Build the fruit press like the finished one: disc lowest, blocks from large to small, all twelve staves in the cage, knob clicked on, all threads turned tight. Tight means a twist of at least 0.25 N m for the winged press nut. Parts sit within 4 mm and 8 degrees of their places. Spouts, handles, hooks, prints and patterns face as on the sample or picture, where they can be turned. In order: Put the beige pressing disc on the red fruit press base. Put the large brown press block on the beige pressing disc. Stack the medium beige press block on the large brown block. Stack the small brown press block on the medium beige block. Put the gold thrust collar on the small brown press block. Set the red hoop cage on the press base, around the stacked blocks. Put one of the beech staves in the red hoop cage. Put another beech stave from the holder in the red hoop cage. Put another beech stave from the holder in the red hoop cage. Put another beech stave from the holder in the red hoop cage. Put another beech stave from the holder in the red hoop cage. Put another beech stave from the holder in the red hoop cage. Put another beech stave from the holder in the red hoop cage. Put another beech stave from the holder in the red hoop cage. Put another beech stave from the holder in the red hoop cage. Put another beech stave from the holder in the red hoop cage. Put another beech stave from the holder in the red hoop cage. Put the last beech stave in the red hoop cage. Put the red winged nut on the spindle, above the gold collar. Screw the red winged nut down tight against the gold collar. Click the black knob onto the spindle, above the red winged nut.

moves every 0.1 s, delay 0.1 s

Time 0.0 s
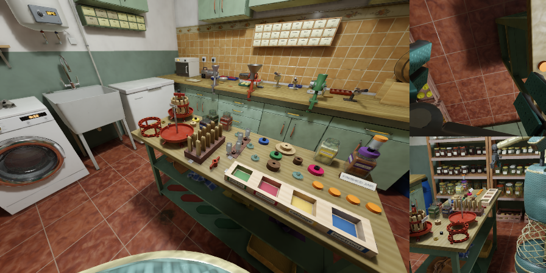C532 R670565261500600500460500592112e600475169 E566533

hold
E492500
E471500
E440500
E408501
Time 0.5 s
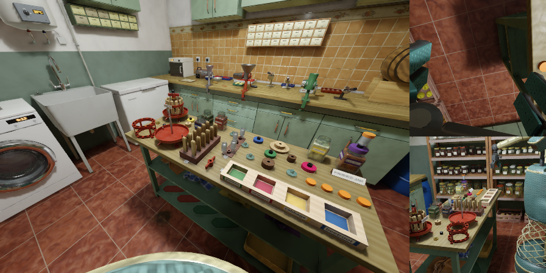C532 R668565273500600500454500589112e604475176 E562533

E380501
E359501
E348501
E349501
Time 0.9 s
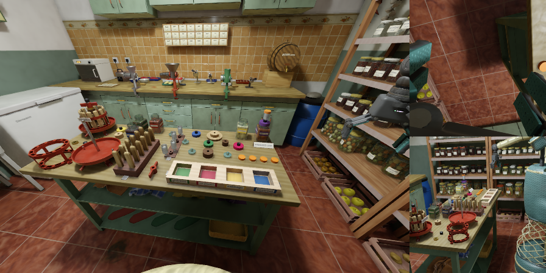C532 R623565351500600500416500554112e615475235 E533533

E360501
E381500
E411500
E446500
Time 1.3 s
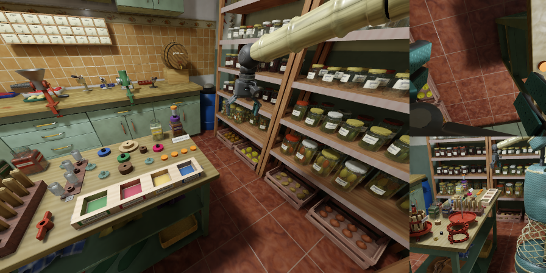C532 R532565399500600500400500498112e590475299 E499533

hold
hold
hold
hold
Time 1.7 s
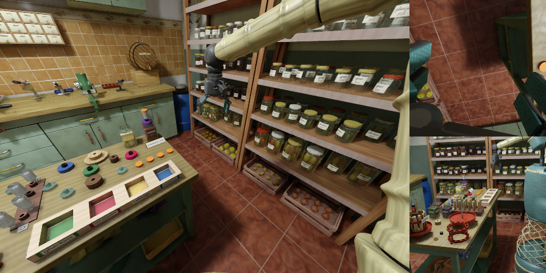C532 R509565402500600500401500485112e580475310 E491533

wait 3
B500500502
B500500507
B500500512
R499500500 B500500517
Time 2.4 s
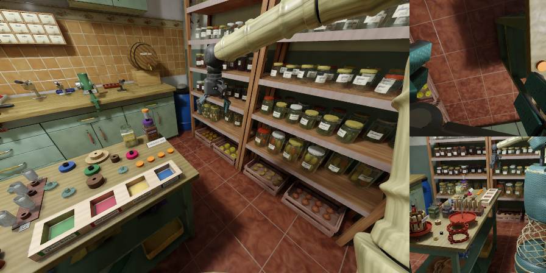C532 R509565402500600500401500485112e580475310 E491533

B500500523
R499500500 B500500528
R498500500 B500500533
B500500538
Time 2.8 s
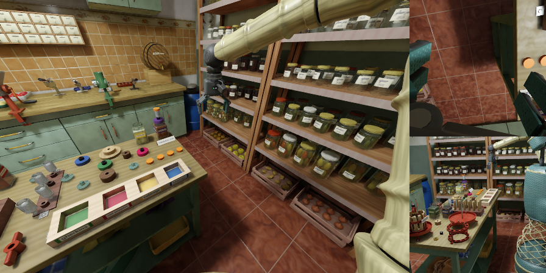C532 R508565402500600500401500485112e581475310 E491533

B500500543
B500500546
B500500551
R499500500 B500500556
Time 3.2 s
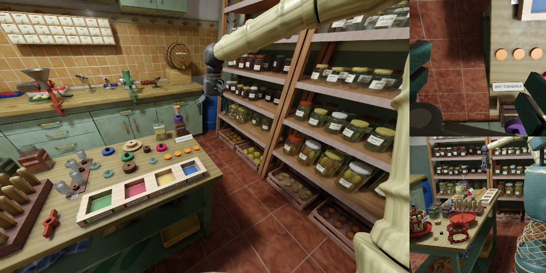C532 R508565402500600500401500485112e581475309 E491533

B500500559
B500500563
R499499499 B500500566
B500500571
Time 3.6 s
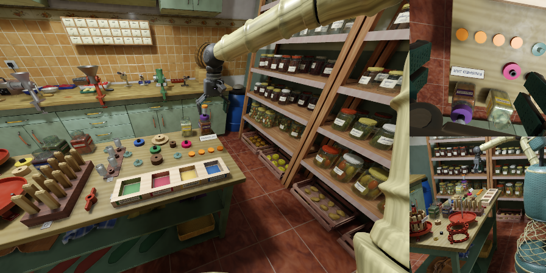C532 R508565402500600500401500485112e582475309 E491533

B500500573
R499500500 B500500575
B500500579
B500500581
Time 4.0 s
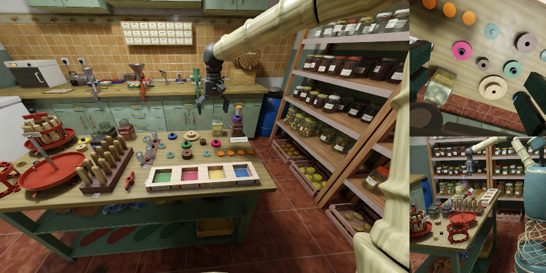C532 R508565402500600500401500485112e582475308 E491533

B500500583
B500500583
B500500585
B500500586
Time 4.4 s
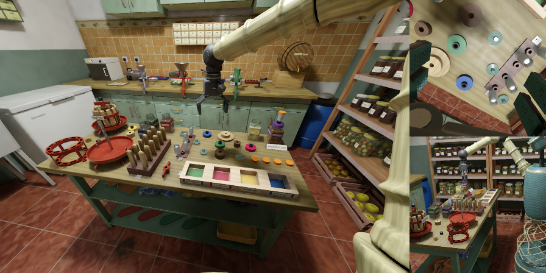C532 R508565402500600500401500485112e582475308 E491533

B500500587
B500500586
B500500586
B500500586
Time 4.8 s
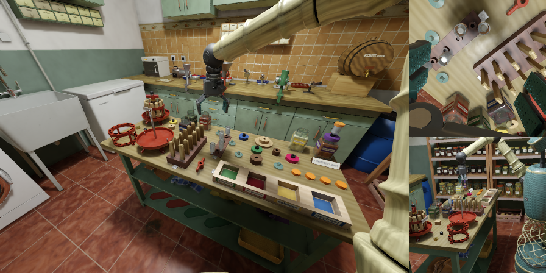C532 R508565402500600500401500485112e582475308 E491533

B500500585
B500500584
B500500584
B500500581
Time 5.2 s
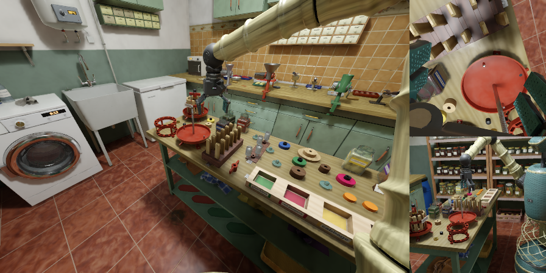C532 R508565402500600500401500485112e582475308 E491533

B500500578
B500500575
B500500573
B500500571
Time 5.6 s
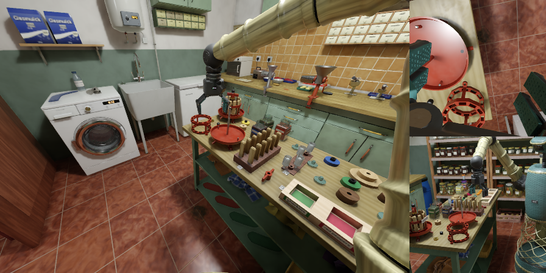C532 R508565402500600500401500485112e582475308 E491533

B500500568
B500500565
B500500561
B500500557
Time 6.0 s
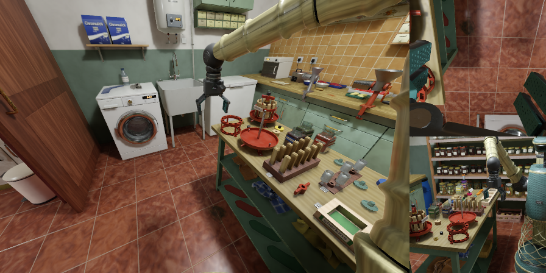C532 R508565402500600500401500485112e581475309 E491533

B500500552
R501500499 B500500548
B500500544
B500500540
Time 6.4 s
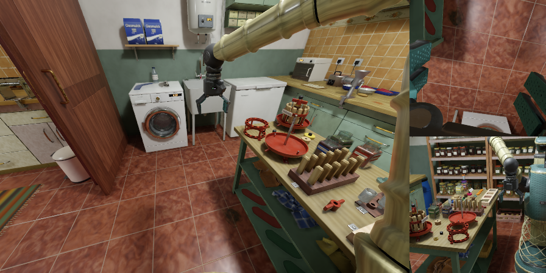C532 R508565402500600500401500485112e581475309 E491533

R500499500 B500500535
B500500530
R501499500 B500500524
B500500519
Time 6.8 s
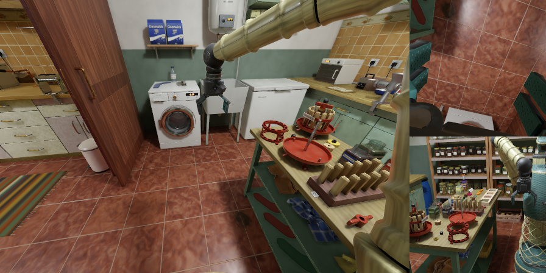C532 R508565402500600500401500485112e580475310 E491533

B500500514
R501500500 B500500509
hold
B504500501
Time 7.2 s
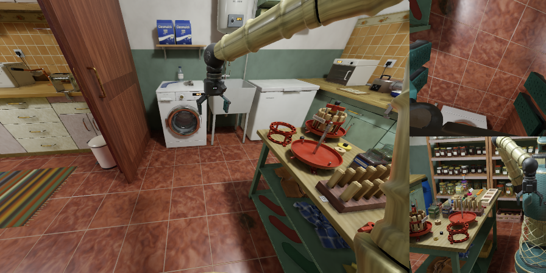C532 R509565402500600500401500485112e580475310 E491533

B510500501
B518500502
B525500503
B533500504
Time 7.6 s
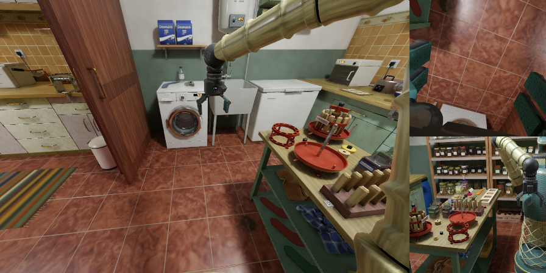C532 R509565402500600500401500485112e580475309 E491533

B540500506
R499501501 B547500507
B552500507
B557501507
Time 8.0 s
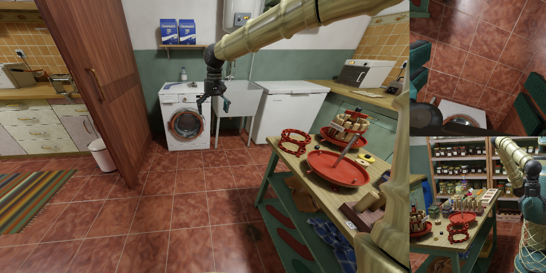C532 R509565402500600500401500485112e580475308 E491533

B562501508
B566501507
B568501508
B569501508
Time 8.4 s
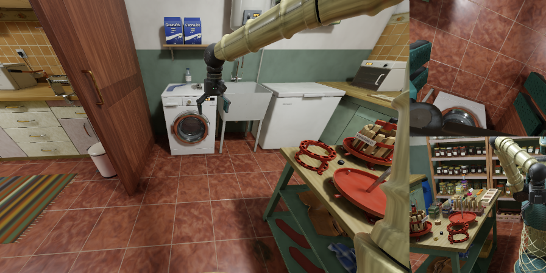C532 R509565402500600500401500485112e580475306 E491533

B572501508
B572501508
B571500508
B569500508
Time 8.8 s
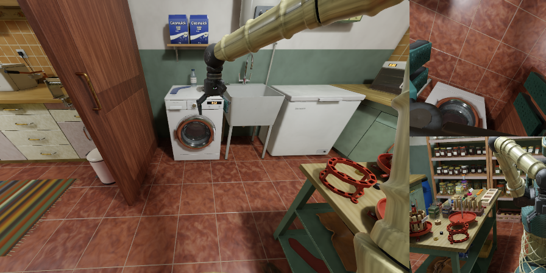C532 R509565402500600500401500485112e580475306 E491533

B566501510
B564501510
B560500507
B554500505
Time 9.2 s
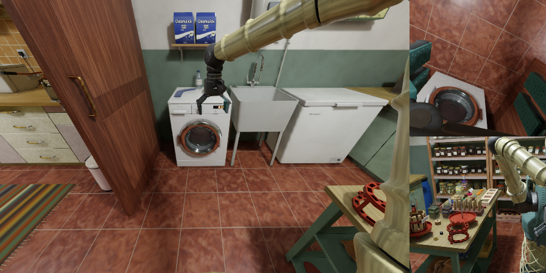C532 R509565402500600500401500485112e581475307 E491533

B548500507
B543500507
B535500505
B528500504
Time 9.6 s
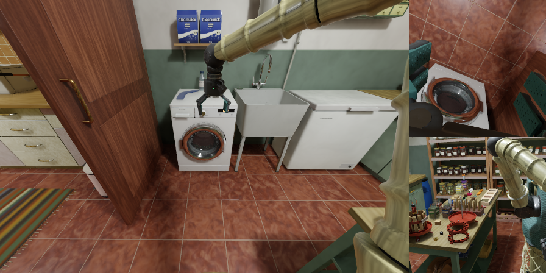C532 R509565402500600500401500485112e580475308 E491533

B521500503
B513500502
B505500501
B501500497
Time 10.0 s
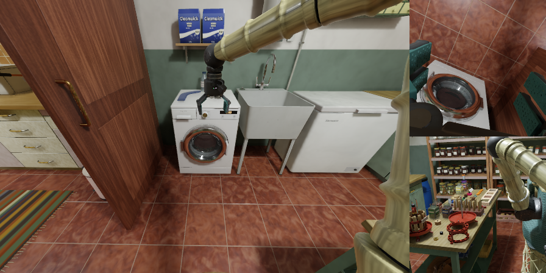C532 R509565402500600500401500485112e580475310 E491533

B500500491
B500500484
B499500477
R501499499 B499500471
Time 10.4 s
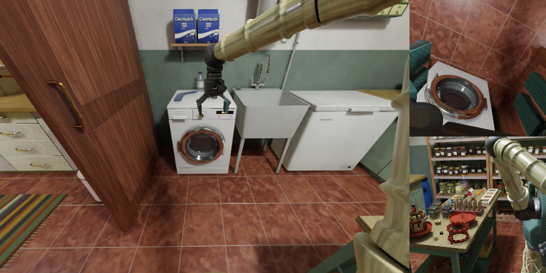C532 R509565402500600500401500485112e579475311 E491533

B500500465
B500500459
B500500452
R501499499 B500500447
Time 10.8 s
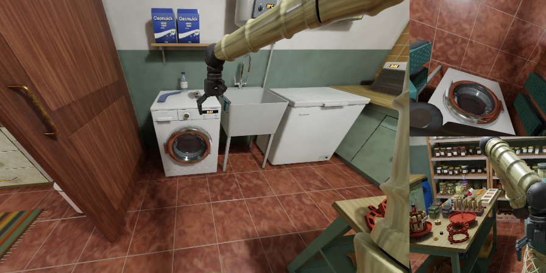C532 R509565402500600500401500485112e578475312 E491533

B500500443
B500500437
B500500433
B500500429
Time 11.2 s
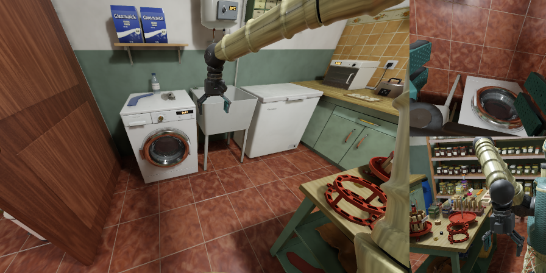C532 R509565402500600500401500485112e577475312 E491533

B500500426
R500500500 B500500422
B500500420
R501499499 B500500419
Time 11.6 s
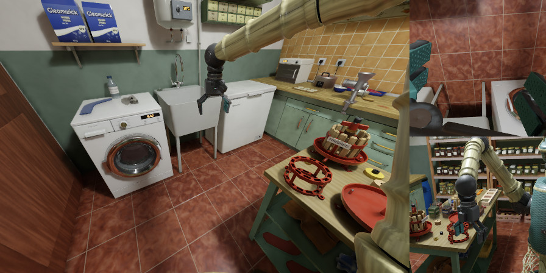C532 R509565402500600500401500485112e577475313 E491533

B500500417
B500500415
B500500416
R499500500 B500500415
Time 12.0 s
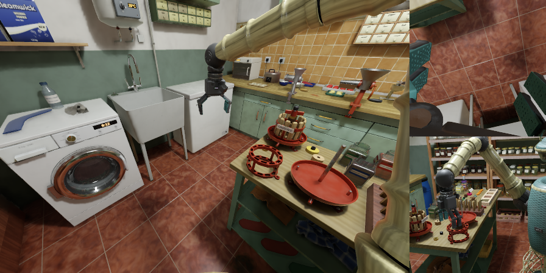C532 R509565402500600500401500485112e577475313 E491533

B500500417
B500500417
B500500418
B500500421
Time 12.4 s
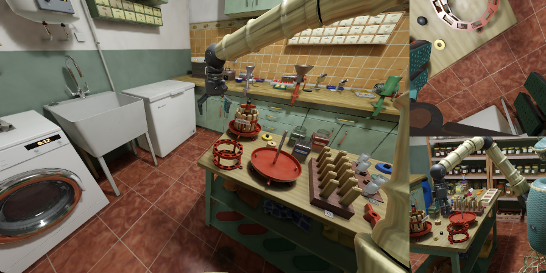C532 R509565402500600500401500485112e577475313 E491533

B500500424
B500500427
B500500431
B500500435
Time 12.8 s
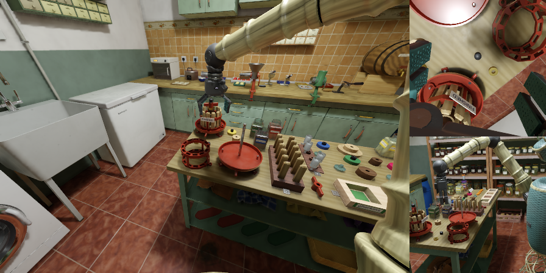C532 R509565402500600500401500485112e578475312 E491533

B500500440
R498500500 B500500445
B500500450
B500500455
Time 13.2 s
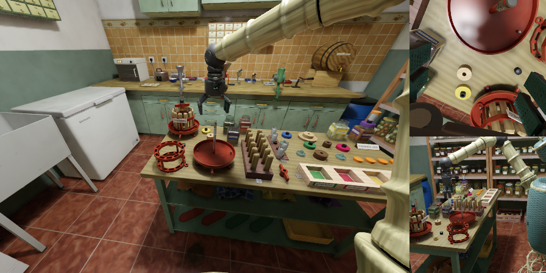C532 R509565402500600500401500485112e578475312 E491533

B500500461
B500500467
B500500473
B500500480
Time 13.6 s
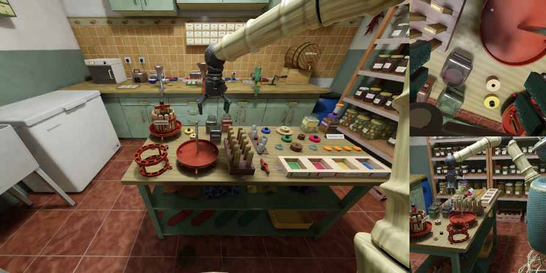C532 R509565402500600500401500485112e579475311 E491533

R498500500 B500500487
R497500500 B500500493
hold
hold
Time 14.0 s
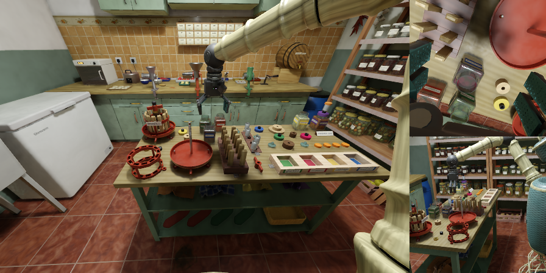C532 R508565402500600500401500485112e579475311 E491533

hold
R508503504502503500464
R517506508503507500500
R529509513505512501500
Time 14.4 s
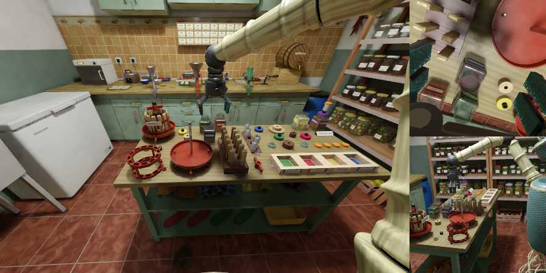C532 R511566403500600502401500488106e580475310 E491533

R537512518507515500500
R541513519508516499500e510498493
R540514520508516499500
R542514520508517499500
